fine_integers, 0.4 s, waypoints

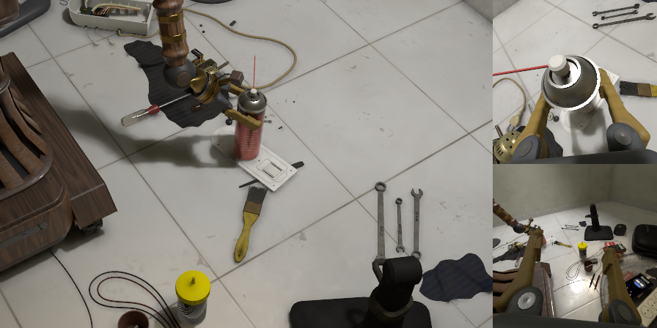R 384 -81 423, 34 93 -15, 86 -37 -36, 100. L 244 607 154, 42 70 -58, 86 -51 0, 65. Camera 1087 -131 1371, -47 41 -78, 58 81 8
38389,-8077,42324,-16969,-7661,-11196,10000,24429,60729,15422,-21337,-12162,-10951,6548

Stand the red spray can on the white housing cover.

38392,-8077,42335,-16973,-7664,-11196,10000,24431,60660,15194,-21442,-12114,-10874,8940
